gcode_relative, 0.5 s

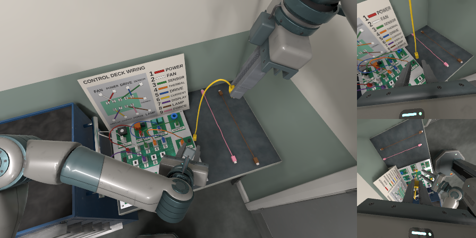R 590 -351 475, 6 26 -96, -97 23 0, 15. L 558 -247 198, 69 -20 -69, -27 -96 0, 37. Base. Camera 335 -225 805, 49 2 -87, -4 -100 -5

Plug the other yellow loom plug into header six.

T1 G91 G1 X-0.4 Y0.0 Z-0.1 A0.0 B0.0 C0.0 S0.0
T2 G91 G1 X18.2 Y-6.7 Z-5.7
